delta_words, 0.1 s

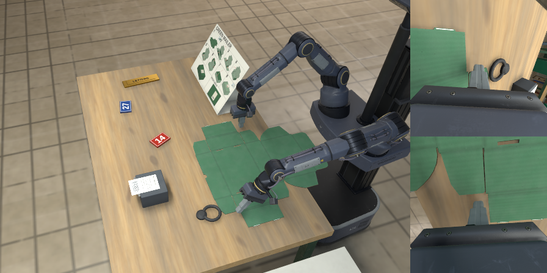R 211 1321 1371, 0 100 0, -95 0 -31, 0. L 172 1317 878, -56 78 -28, -75 -62 -22, 0. Base. Camera 1350, 2 72 70, 100 -3 0

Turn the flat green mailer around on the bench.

R left 4 down 19 near 4 ccw 1 open 1 L right 1 down 19 near 2 tipaway 1 tipright 1 open 1 B500500500
